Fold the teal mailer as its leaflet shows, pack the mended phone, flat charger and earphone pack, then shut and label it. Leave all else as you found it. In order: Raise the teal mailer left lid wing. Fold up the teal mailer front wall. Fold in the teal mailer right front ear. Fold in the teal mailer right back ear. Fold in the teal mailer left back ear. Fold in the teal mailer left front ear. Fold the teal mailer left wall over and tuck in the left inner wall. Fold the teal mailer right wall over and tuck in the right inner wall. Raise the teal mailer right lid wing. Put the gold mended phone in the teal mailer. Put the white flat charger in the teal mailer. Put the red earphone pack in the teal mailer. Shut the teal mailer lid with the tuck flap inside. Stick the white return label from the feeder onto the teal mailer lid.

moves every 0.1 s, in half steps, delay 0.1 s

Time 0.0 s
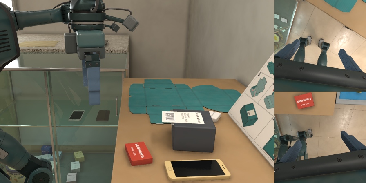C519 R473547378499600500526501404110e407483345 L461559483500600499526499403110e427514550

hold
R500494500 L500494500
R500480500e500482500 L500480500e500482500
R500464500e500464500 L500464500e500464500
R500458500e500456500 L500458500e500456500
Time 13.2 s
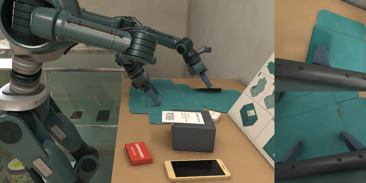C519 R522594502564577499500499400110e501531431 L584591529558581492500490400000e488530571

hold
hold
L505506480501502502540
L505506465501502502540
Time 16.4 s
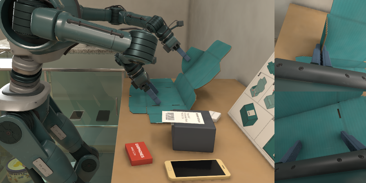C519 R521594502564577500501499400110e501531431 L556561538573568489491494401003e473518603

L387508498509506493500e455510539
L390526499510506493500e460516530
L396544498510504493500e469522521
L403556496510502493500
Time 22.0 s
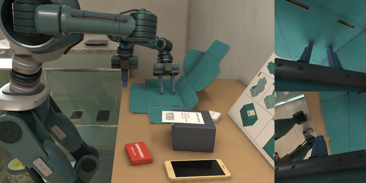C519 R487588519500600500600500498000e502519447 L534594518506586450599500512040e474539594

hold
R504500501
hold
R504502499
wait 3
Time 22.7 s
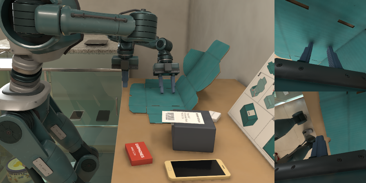C519 R487588519500600500600500498000e502519447 L534594518506586450599500512040e474539594

R505522503 L498528501
R507542502 L498536501
R505542503
R506532500
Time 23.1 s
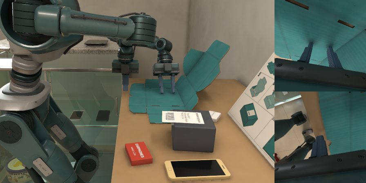C519 R487594520500600500600500498000e502521447 L534594518507586449599499512040e474540594

R515520500
R523508500
R521500500
R515498500
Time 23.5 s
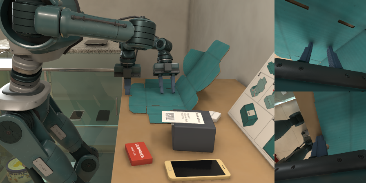C519 R490597520500600500600500499000e502524447 L534594518507586449599499512040e474540594

R515492500
R515482500499500498500 L498538501
R516474500
R516470500
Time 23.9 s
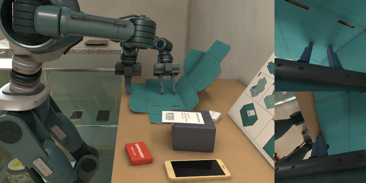C519 R491594520499600500600501499000e502522447 L535594518507586449599499512040e474540594

R519466501
R521462500e503470497
R527464501502500491500
R533468499501500481500
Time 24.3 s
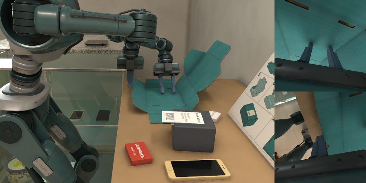C519 R493587519502600500600498499000e503517446 L535594518507586449599499512040e474540594

R542478501500502469500
R548490501499502459500
R558500499499502451500
R562510497499502444500
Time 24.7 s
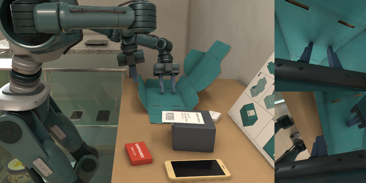C519 R500583520525597500597475499000e503512448 L535594518507586449599499512040e474540594

R560512498499502442500
R556514499497502445500
R551520498499500452500
R543524498500500463500e491510536
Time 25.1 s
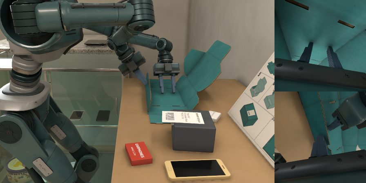C519 R511585519562579499579438499000e501510455 L535594518507586449599499512040e474540594

R533526499499502475500
R522522498499500488500
R492502500499500511500
R463482500500500531500
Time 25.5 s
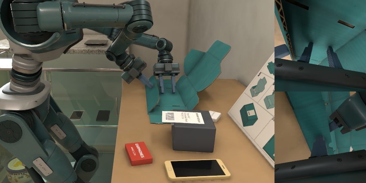C519 R516588519573568499568427499000e500512460 L535594518507586449599499512040e474539594

R442478500502500545500
R434484502502500551500
R434490502501500548500e505498474
R440496502501498539500e503500482
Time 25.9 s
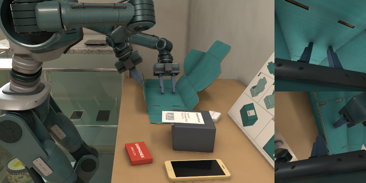C519 R503584519547588499588453499000e502510454 L535594518507586449599499512040e474539594

R465498501500500523500
R492500500500500508500
hold
hold
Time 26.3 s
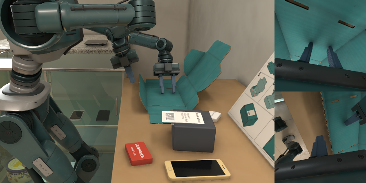C519 R496583519534594500594466499000e502510452 L535594518507586449599499512040e474540594

hold
hold
hold
R504504501
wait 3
R498504471515524502500
R496504441530550504500
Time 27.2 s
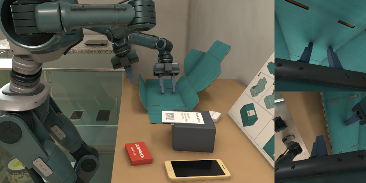C519 R496583520535594500594465499000e502510452 L535594518507586449599499512040e474540594

R500506432535558505500
R502508439533558507500
R503508445534558509500
R504508447532556512500
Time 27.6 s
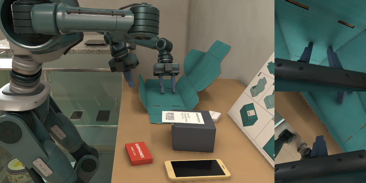C519 R495584506533594510585475454000e503515432 L535594518507586449599499512040e474540594

R505510449533556514500e479528408
R507510450533556514500
R506510448532556512500
R506510448532558512500
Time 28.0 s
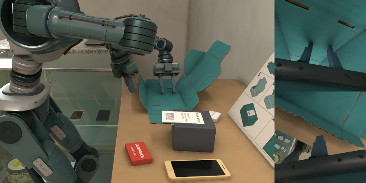C519 R495586495531593520559498419000e498522412 L535594518507586449599499512040e474540594

R506510448533556514500
R507510444533554514500
R513516434530548512500e427508408
R522518430526540511500
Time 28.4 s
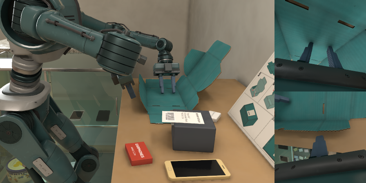C519 R496587483533589530519525405000e486529392 L535594518507586449599499512040e474540594

R546510450515522510500
R569498481505506509500
R574492504
R564494515
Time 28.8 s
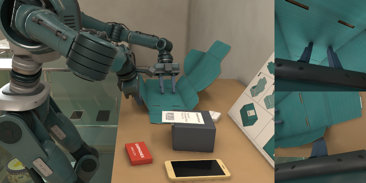C519 R505589473532588536498538408000e476527380 L535594518507586449599499512040e474540594

R555498526501498502500
R546496539501498504500e538494539
R534500549500498506500
R519504555500496506500
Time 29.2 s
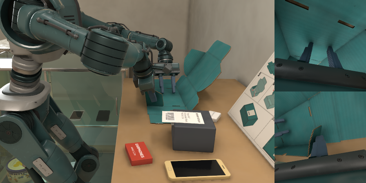C519 R517587480529589536499538408000e485525389 L535594518507586449599499512040e474540594

R505508555504496505500
R494512552508498506500
R483514542510498507500
R476516534510498507500
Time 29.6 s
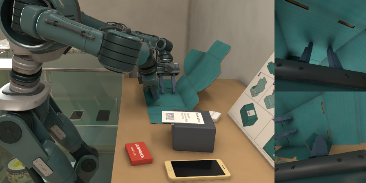C519 R517588490525589539499540408000e489528396 L535594518507586449599499512040e474540594

R477514529
R482512524
R491508513
R502502501
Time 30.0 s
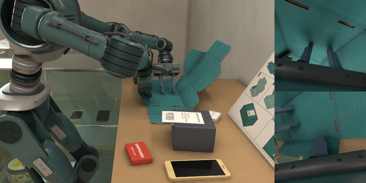C519 R512591497522588543499544410000e490532399 L535594518507586449599499512040e474540594

R517492485499500498500e499482488
R530482467500502494500
R532482452
R528486443
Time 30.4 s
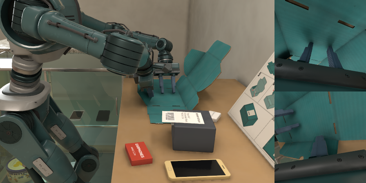C519 R514588494524587543499544410000e489529396 L535594518507586449599499512040e474540594

R514494440499498504500
R508500440497498505500
R537504438486502494500
R572506438476506482500
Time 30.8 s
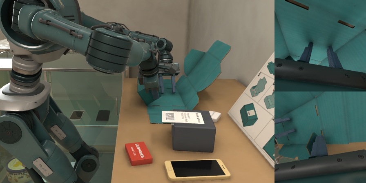C519 R518586480523588542499544410000e483525386 L535594518507586449599499512040e474540594

R589506440471510477500e510484507
R592508441471510477500e514486513
R595508453476506480500e518492520
R601508466484504486500e522500527
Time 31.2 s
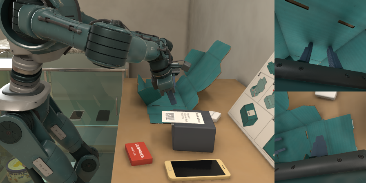C519 R537587466541589521499523403000e485522388 L535594518507586449599499512040e474540594

R604508486492502494500e529502538
R601510503498502499500e534500547
R573510530e533506553
R535508551e528510550
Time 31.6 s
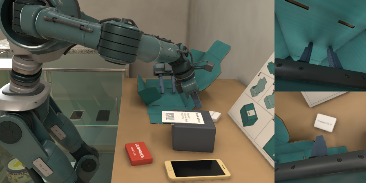C519 R557588463545588515499518402000e490522395 L535594518507586449599499512040e474540594

R488500547508498506500e509504516
R454490529515498510500e488498478
R441484520522496513500e477498461
R441486520523494516500e478500465
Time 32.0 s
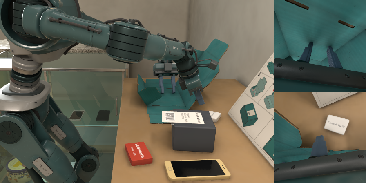C519 R556587471543588520498523403000e492523399 L535594518507586449599499512040e474540594

R445492528523490525500e486502479
R450496537523488531500
R460502549520490526500
R473508559513494515500
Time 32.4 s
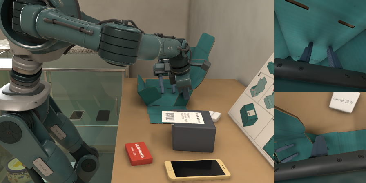C519 R544584477525589537499539408000e489523394 L535594518507586449599499512040e474540594

R490516561510496507500
R505520557509498502500
R517524547504500501500
R527524538
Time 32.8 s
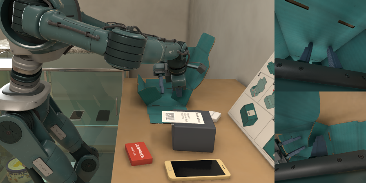C519 R540586489518587546499546411000e492527400 L535594518507586449599499512040e474540594

R527522530
R521520523
R514512513e506498513
R506504500
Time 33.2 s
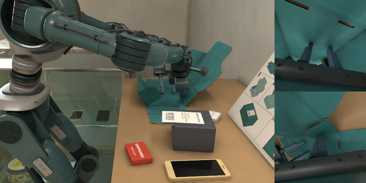C519 R545590496518587546499547412000e495530408 L535594518507586449599499512040e474540594

R493488483
R483476467
R480474451
R483478445
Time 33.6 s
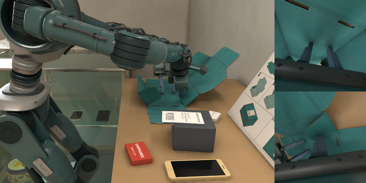C519 R543588493518587546499547412000e494528404 L535594518507586449599499512040e474540594

R494492441497498505500
R505504443494494510500
R507508465494496510500
R504504491
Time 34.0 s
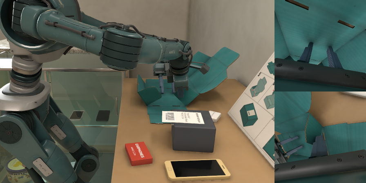C519 R541585480515588545499545411000e489526395 L535594518507586449599499512040e474540594

hold
hold
hold
hold
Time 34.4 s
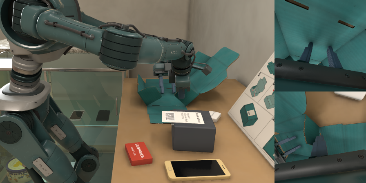C519 R541585479513589544499544410000e489526395 L535594518507586449599499512040e474540594

R491486498494500502500 L487510506504500501460
R478468496490498501500e503466495 L477486513504502501500
R470458498488498501500e503466497 L477468521500512494500
R468458498486500502500e505472503 L487460527498526484500
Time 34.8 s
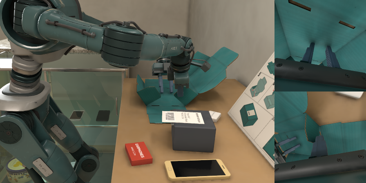C519 R539581479512591540499541409000e489522394 L532594519505587450599500511028e473539597

R474466505486500502500e509474510 L493472533498538478500
R479474514487498504500 L494480537498546471500
R484480525485498504500 L495488541498552469500
R487486535483500505500 L499490542497556468500
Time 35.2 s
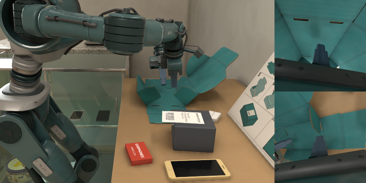C519 R532573480510595529499529404000e493516399 L530586527507585447596480480000e467536604

R493492541483500505500 L502494543497558466500
R496496545483498505500 L502496543501558465500
R496502545483498505500 L504496545507554465500
R497506542482500503500 L508498545513550463500
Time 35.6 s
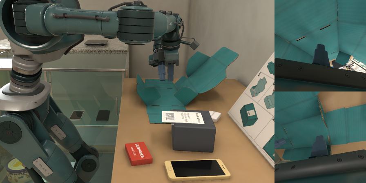C519 R531571488507598517499517402000e498513409 L530585536505583444575460447000e464537607

R497516534487500504500 L517500547522544461500e495482512
R499524527488500503500 L522504550531538460500e494476514
R498536517491500505500 L527506551536532457500
R499544511495500504500 L531508554540530456500
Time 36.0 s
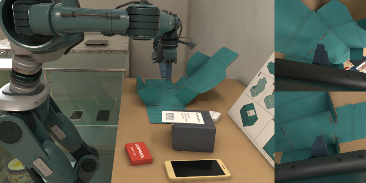C519 R530574496505600506498506400000e502513422 L533585546513589455539454420000e462533610

R500550506497500503500e503518518 L533508553542528455500
R501554502497500503500 L536508548538526456500
R499552502497498503500 L552508537530520467500
R499552502497500503500 L571508524521514478500e527498478
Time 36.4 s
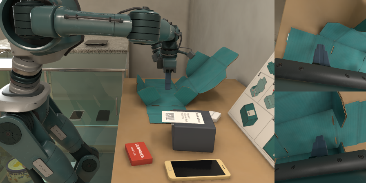C519 R530584497502600502498502400000e502518427 L541586558537590477507473404000e459532613

R501548502497500503500 L591508508511506489500e548500458
R502542499 L598510494e562506439
R500538500 L572514468e556512439
R500534500 L531514448498500501500e536510457
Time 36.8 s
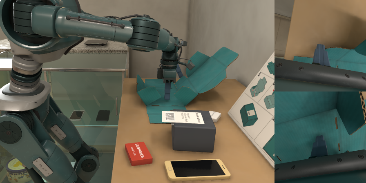C519 R530595498500600500499500400000e502522430 L559588560545588484498483401000e469532604

R498528501 L483504455491500505500e503504495
L449492473484502511500
L437484476480504516500
L439486473476504517500
